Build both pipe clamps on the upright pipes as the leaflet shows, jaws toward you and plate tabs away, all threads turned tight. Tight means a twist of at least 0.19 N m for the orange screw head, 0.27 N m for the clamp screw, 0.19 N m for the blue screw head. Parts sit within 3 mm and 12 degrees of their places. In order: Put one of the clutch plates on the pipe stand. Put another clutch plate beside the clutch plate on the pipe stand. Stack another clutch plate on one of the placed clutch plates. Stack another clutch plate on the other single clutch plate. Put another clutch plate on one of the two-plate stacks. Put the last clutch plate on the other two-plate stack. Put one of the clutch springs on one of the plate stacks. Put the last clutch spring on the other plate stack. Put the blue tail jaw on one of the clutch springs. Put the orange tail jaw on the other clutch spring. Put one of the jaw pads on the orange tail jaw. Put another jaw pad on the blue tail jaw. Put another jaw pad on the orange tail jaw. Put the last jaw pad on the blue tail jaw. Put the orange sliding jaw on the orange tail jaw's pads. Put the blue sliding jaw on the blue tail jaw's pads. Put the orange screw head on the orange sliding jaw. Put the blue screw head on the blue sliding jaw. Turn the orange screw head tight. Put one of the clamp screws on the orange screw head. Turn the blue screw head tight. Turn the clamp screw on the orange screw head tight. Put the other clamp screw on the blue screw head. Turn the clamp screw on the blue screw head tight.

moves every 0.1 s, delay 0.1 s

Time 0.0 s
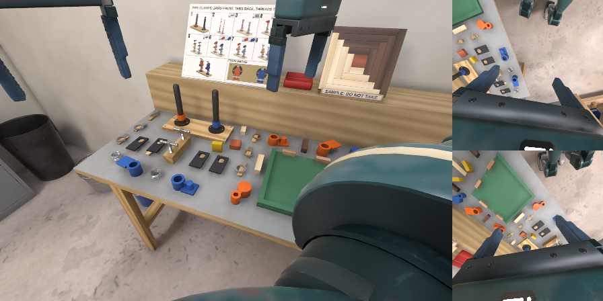C539 R533532342500600499423499436110e594491300 L451522312500600500423500436110e428482243 E460540

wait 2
R500500501501500501500
R500501503502499502500
R499501506503499503500
R498501508504498504500
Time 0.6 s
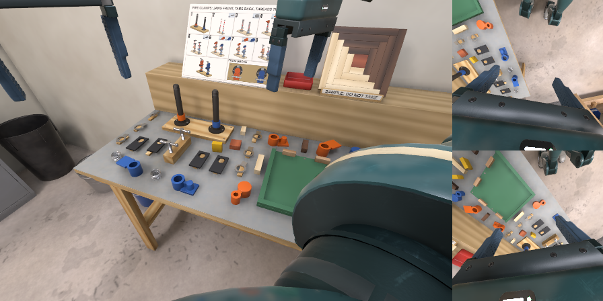C539 R533532343497600502424499435110e595493300 L451522312500600500423500436110e428482243 E460540

R498502509505498505500e505505498
R498502511507498505500e507505496
R497501513509497506500e508509498
R496500516510495508500e510512499
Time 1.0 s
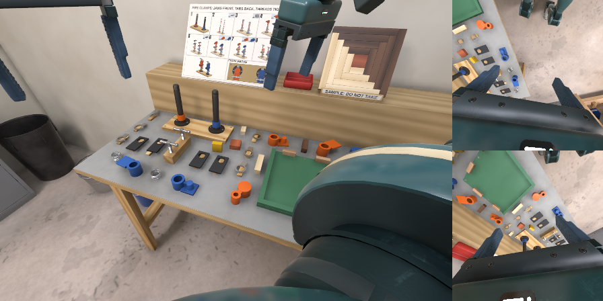C539 R532532347490599511426500433110e597494300 L451522312500600500423500436110e428482243 E460540

R494499518511495509500e510513499
R493498519512495509500e510515500
R491497519514493510500e511518501
R489494521516492511500e511519501
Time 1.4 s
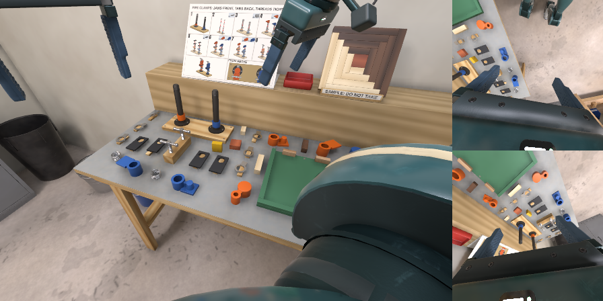C539 R529532356473592528432503426110e603502299 L451522312500600500423500436110e428482243 E460540

R487491521517492511500e510520502
R485488520519491511500e509522504
R482484519521490511500e509523505
R479481517522489511500
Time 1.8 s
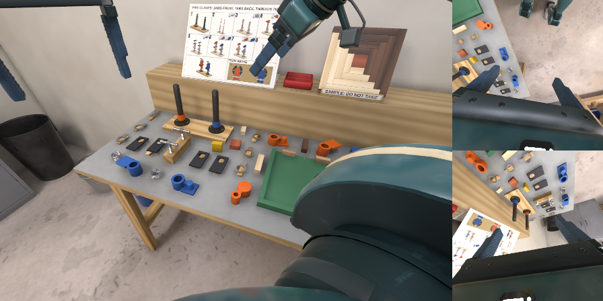C539 R523528364456578545440512421110e606509300 L451522312500600500423500436110e428483243 E460540

R477476514524488512500
R474470510527487512500
R471464505529486512500e501526512
R469458498532486512500e498526515
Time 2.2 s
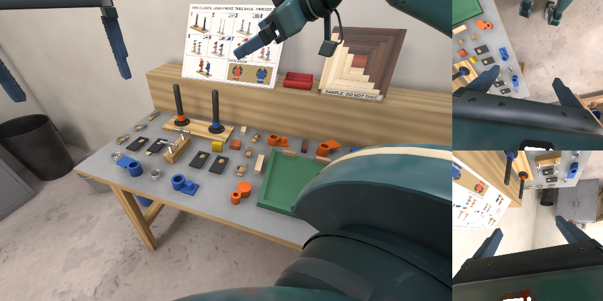C539 R511514370432543560453538420110e608523305 L451522312500600500423500436110e428482243 E460540

R468451490535486513500e496524516
R469446480537486514500e495520515
R473446472537487514500e493515514
R479451468535489513500
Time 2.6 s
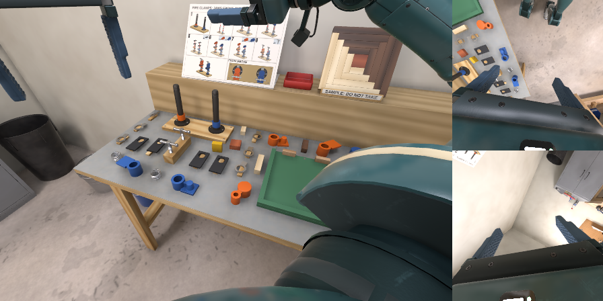C539 R499494364417500556458566438110e606530311 L451522312500600500423500436110e428482243 E460540

R485459466530490511500
R489468465527491509500
R491477464525491507500
R492486464522491505500e500499500
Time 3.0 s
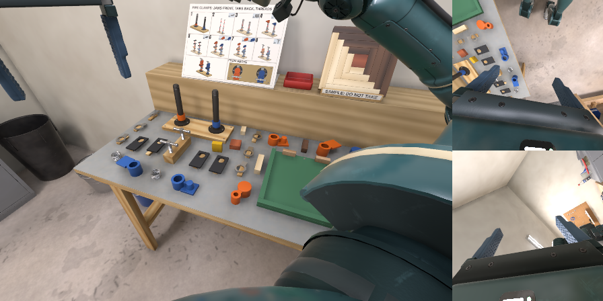C539 R492476347413463533453582468110e603534316 L451522312500600500423500436110e428482243 E460540

R492494463520490502500
R491501461520489498500
R491508461520489496500e500498499
R490517463519489493500e499499500
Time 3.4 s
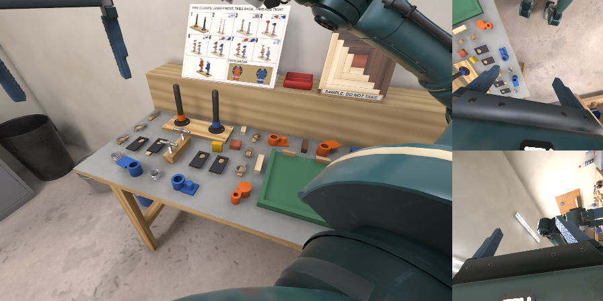C539 R488476333410458510457589485110e604533315 L451522312500600500423500436110e428482243 E460540

R489525464518489490500e500499500
R489533466518490487500e500497499
R491539471517491484500e501498499
R493545477516493482500e499498499
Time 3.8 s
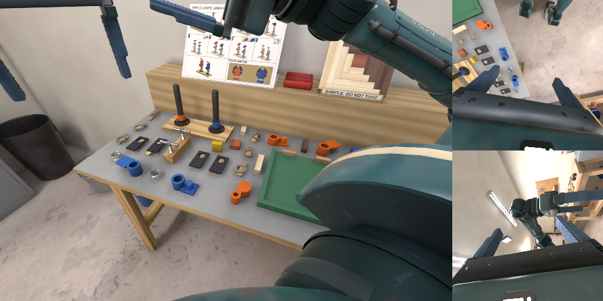C539 R484488317405474485473596505110e604532315 L451522312500600500423500436110e428482243 E460540

R495550483516495480500e499498499
R497553490514497478500e500498499
R501552499512500476500e500498500
R505548509508505475500e501499500
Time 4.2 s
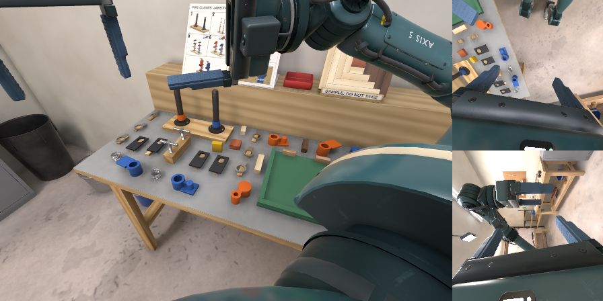C539 R482512311404514477508596527110e604531314 L451522312500600500423500436110e428482243 E460540

R508536517500511478500e501500499
R510517521490515485500e501503499
R510496521482516492500e500505501
R509481517476515498500e499506503
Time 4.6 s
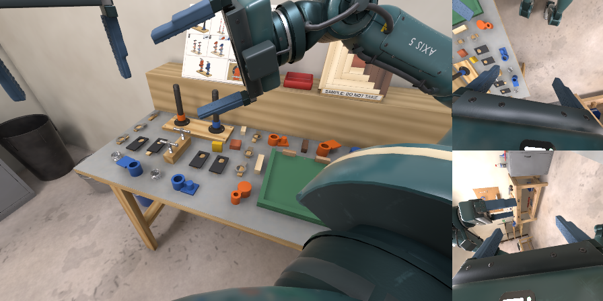C539 R485521318407535490533593515110e605532314 L451522312500600500423500436110e428483243 E460540

R507474513473514502500e499507504
R506472510475511504500e497506505
R506477508481507504500e497505506
R504485509489504502500e495505508
